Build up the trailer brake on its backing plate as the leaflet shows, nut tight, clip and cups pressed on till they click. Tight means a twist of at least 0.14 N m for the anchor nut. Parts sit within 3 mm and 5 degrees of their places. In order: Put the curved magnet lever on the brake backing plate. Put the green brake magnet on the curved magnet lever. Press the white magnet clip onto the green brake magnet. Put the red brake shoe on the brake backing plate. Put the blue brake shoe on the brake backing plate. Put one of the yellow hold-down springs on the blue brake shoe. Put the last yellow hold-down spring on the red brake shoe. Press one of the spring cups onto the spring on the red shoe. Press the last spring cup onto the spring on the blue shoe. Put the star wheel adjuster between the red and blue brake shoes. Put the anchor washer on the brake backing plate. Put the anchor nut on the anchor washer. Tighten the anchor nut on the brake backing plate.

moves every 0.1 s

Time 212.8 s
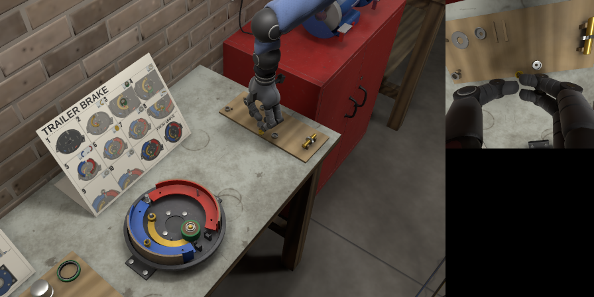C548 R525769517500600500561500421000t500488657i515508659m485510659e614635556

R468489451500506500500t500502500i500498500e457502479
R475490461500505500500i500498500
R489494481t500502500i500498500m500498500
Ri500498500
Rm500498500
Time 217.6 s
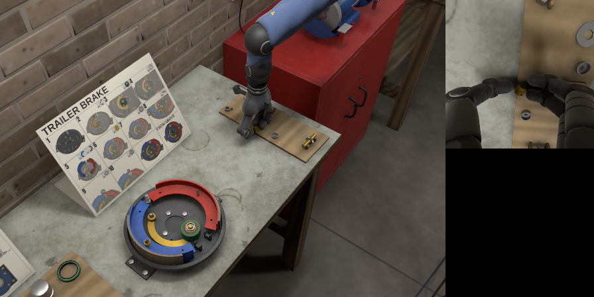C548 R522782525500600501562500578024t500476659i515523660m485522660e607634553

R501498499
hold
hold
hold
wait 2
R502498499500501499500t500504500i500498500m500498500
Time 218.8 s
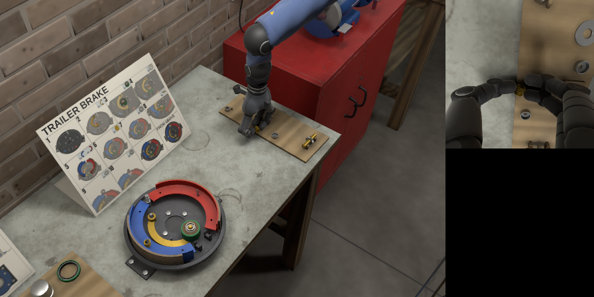C548 R522782525501600500563499578012t500483659i515517660m485518660e606633553

Rt500503500m500496500
Rt500500499i500500499m500500499
Rt500501498i500500499m500499499
Rt500503497i500499499m500498498
Rt500503498
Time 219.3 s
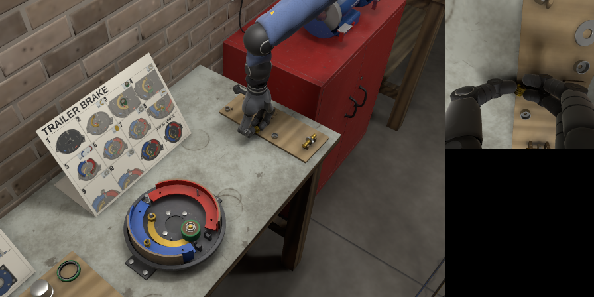C548 R522782525501600500563499578009t500484658i515514659m485517659e606633553

Rt500504499i500497500m500496499
Rt500503499i500498499
Rm500495499
R500498498t500503499i500499500
Ri500499500
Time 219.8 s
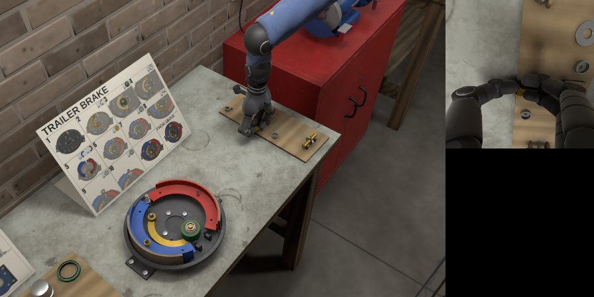C548 R522782525501600500563499578007t500485658i515511658m485516660e606633553

Rm500494498
R501498498i500499500
hold
hold
R501490499
R500482497
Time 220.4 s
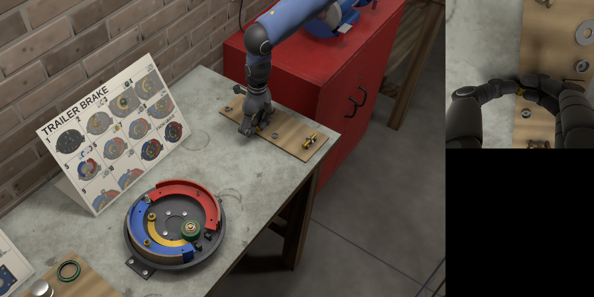C548 R522782524501600500563499578006t500485658i515510658m485516660e607633553

R496478490504498503500
R493481484510496505500
R492486480513495507500
R492493480515494509500
R493498482516494511500m500494497
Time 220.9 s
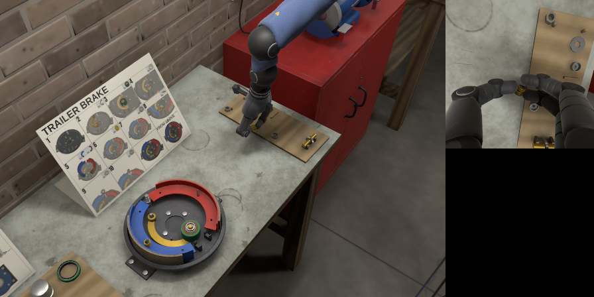C548 R518773517489598518557492581006t500485658i515510658m485516660e603628551

R494499483516494511500e489515495
R495499483516494511500t500503499e489520494
R496500485515494512500e486513491
R495501485515494512500e482513489
R495502485515494512500e486524489
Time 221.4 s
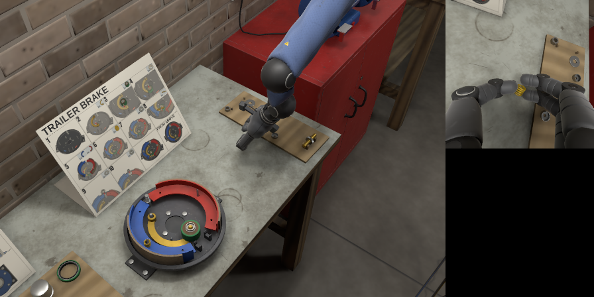C548 R513773510465584541551480584006t500485659i515510658m485516660e595635546

R495502485515494513500e491531493
R495503485514494514500e489528490
R494504483514493514500e483524485
R493504482514494514500e479524483
R495508483512495512500
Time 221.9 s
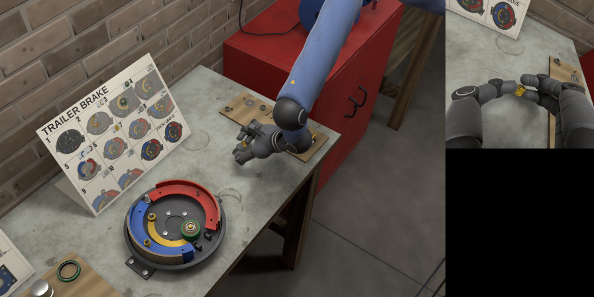C548 R509774503443563554547471583006t500484659i515510658m485516660e586649539

R497511487508496509500
R499508492505498505500
hold
hold
hold
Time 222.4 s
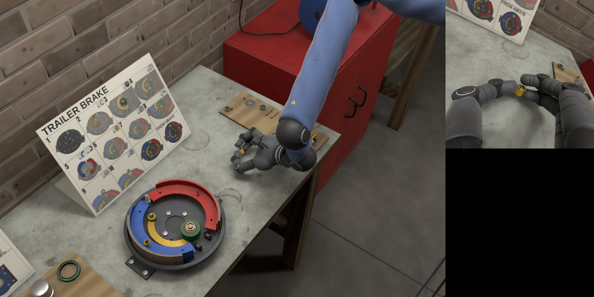C548 R507778499435550557546467582006t500484659i515510658m485516660e583656535

hold
R501499496500500501500
R501501496
R501501496
R501501497
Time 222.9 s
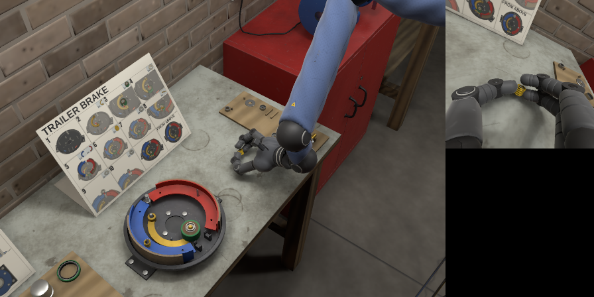C548 R507778498434550557546468582006t500484659i515510658m485516660e583656534

R502501498
R501500498
R501501498
R501501498
R501501498
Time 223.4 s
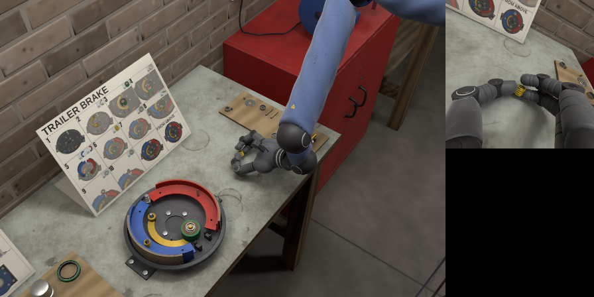C548 R507780498434550557546467582006t500484659i515510658m485516660e581655533

R501501497
R501501497
R501501498
R501498498t500502499
hold
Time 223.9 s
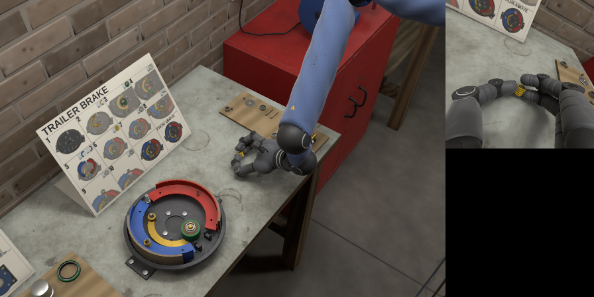C548 R507781498434550556547468582006t500485659i515510658m485516660e580655533

hold
hold
hold
R501498498
Rt500501499m500497498
R501497498501500499500t500501500m500499500
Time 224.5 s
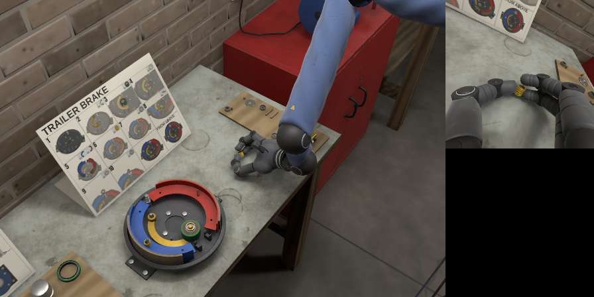C548 R507781498434550557546467582007t500484659i515510658m485516660e581655533

Rt500499500i500501500m500501500
Rt500498500i500503500m500503500
Rt500496500i500505500m500504500
Rt500493500i500509501m500506500
Rt500493501i500509501
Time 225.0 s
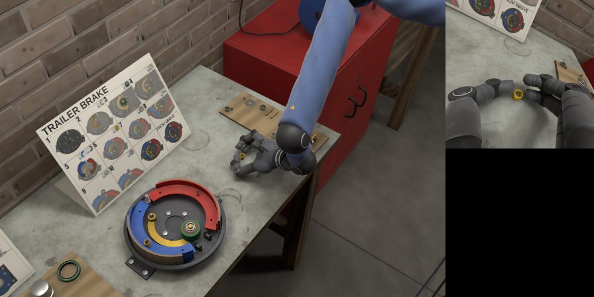C548 R507780498435550557546467582017t500479659i515517659m485521660e582656533

Rt500494500i500507501
Rt500495500i500504501m500501500
R501499498
hold
hold
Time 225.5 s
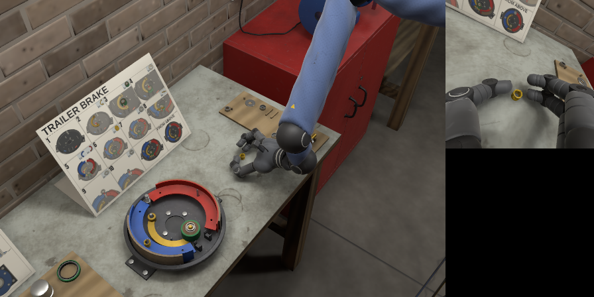C548 R507780498435550557546467582024t500476658i515522660m485523660e581656533

Ri500501500
R501496497
R501487497
R501479497t500500501
R501477497t500502500
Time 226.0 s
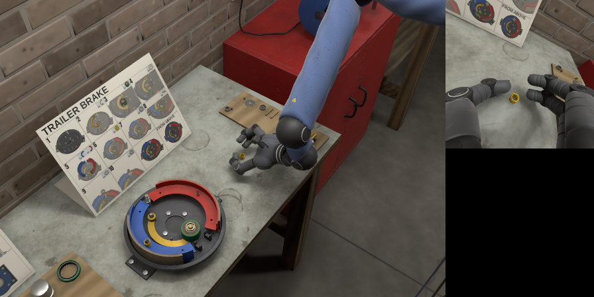C548 R507774498435550557546467582027t500474659i515523660m485523660e586657537

R501482498
R500489497
hold
hold
hold
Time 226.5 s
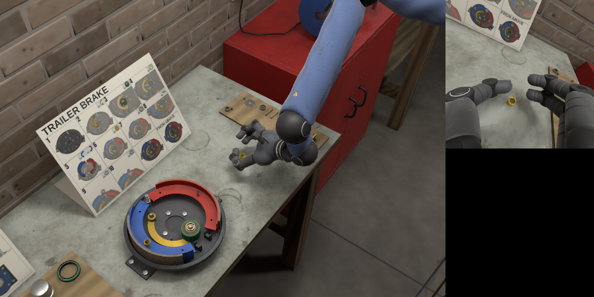C548 R507771498435550557546467582025t500475659i515523660m485523660e590660539

hold
hold
R502497496
R502497495
hold
hold
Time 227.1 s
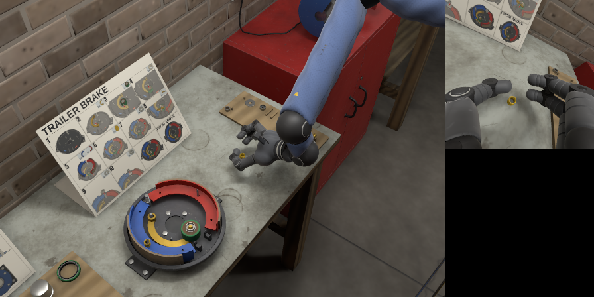C548 R507771498435550557546467582025t500475659i515523660m485523660e591661539

hold
Re494495496
R502498497e488492493
Re482487489
Re480484487
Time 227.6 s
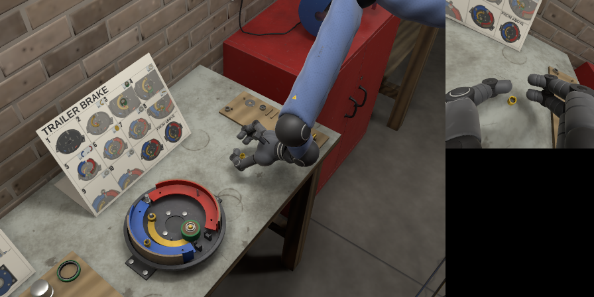C548 R507771498434550557546467582025t500475659i515523660m485523660e587660537

Re480485486
R501498497e479484485
Re479482485
Re478481483
Re477481482
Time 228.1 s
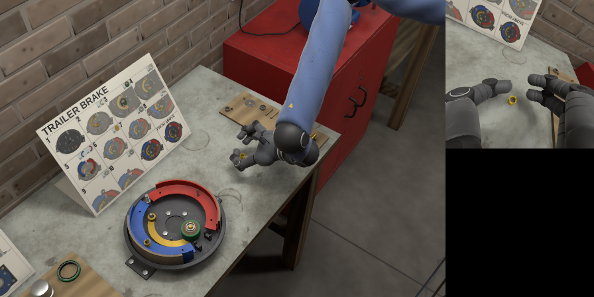C548 R507771498434550556546467583025t500475659i515523660m485523660e577652530

R501498497e477480481
Re477479480
Re478480478
Re478480477
Re478479475
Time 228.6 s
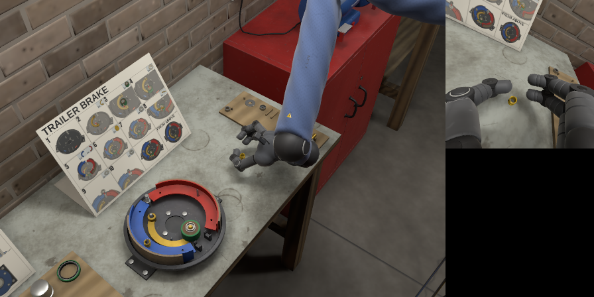C548 R507771498434550557546467582025t500475659i515523660m485523660e565642520

R501496497499503499500m500499500e482482479
R501488496497510496500t500503499i500498500m500497499e483482480
R501482496495518494500t500501500i500499500m500499500e477473471
R500488495492526493500t500503499i500497499m500497499e477473469
R499495495489533492500t500500501i500500501m500501500
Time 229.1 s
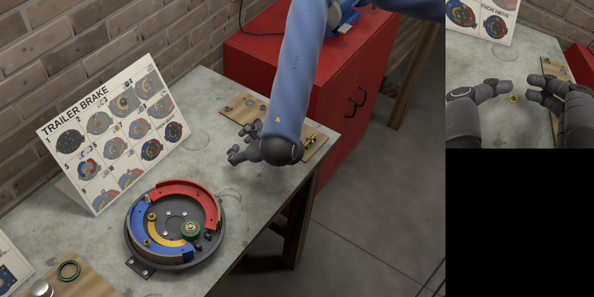C548 R508766497458560568567470568021t500478658i515521660m485521660e553630505

R499499495485538492500i500500501e495491493
R499500497482542494500t500499500i500501500m500501500e500492500
R498500498481544497500e504495506
R498500499480544499500e508494512
R498500499480543503500e512489517
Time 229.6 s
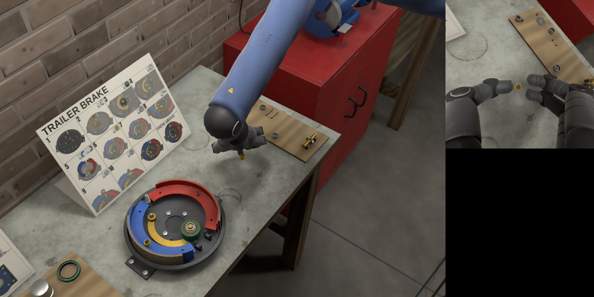C548 R508768496513583554598480507023t500477658i515522660m485522660e553625505

R499500500481543507500e521497529
R500500500482544509500
R501500502483544512500
R502501502486544515500e547516553
R503502502489545518500
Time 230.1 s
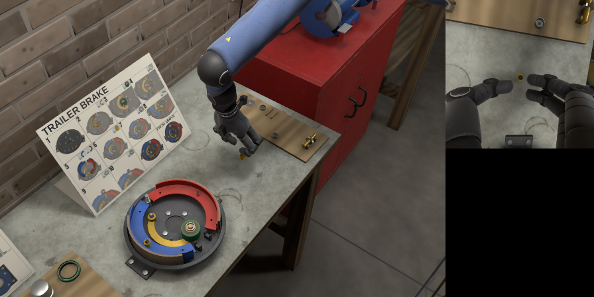C548 R508770496518598512575494434023t500477658i515522660m485522660e571627527

R502504500491541518500
R503506500494537516500e550527539
R502504499497527512500e536524526
R500502499499512506500e518513512
R499499499499503502500
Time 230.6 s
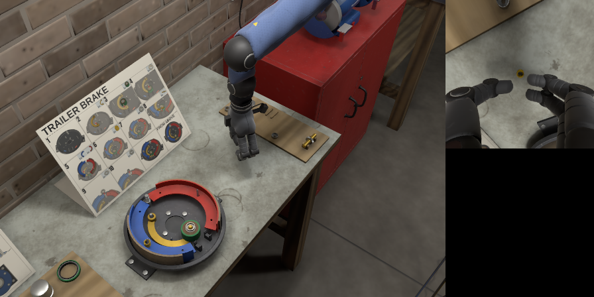C548 R509772496500600501537501407023t500477658i515522660m485522660e591637544

R499497499
hold
R502499499
hold
R501500500
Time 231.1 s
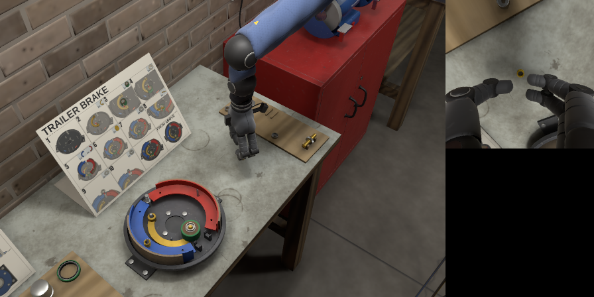C548 R509772496500600500536500407023t500477658i515522660m485522660e592637544

hold
hold
hold
R503506501
R505513502
R505518501500499501500
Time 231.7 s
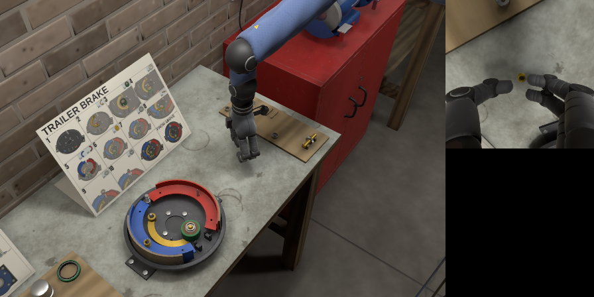C548 R510777497500600500537500407023t500477658i515522660m485522660e593639544

R503518500
R503516500
R501512499501500500500e496507496
R500505499e495502496
hold
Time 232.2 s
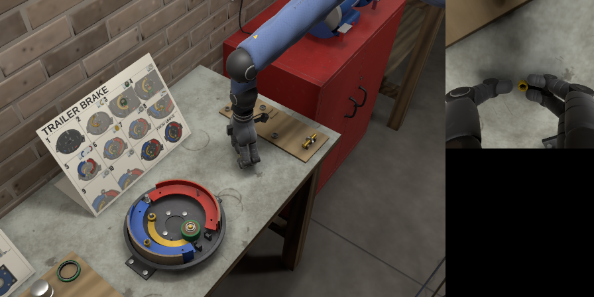C548 R510784498500600501537501407023t500477658i515522660m485522660e591643543

hold
hold
hold
hold
R500498498
hold
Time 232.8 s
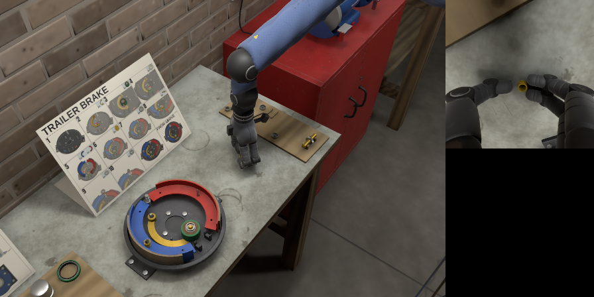C548 R510784497500600501537501407023t500477658i515522660m485522660e592643543

hold
hold
R500498499t500505500i500495500m500495500
hold
Rt500505500m500495500
Rt500503500i500495500m500495500
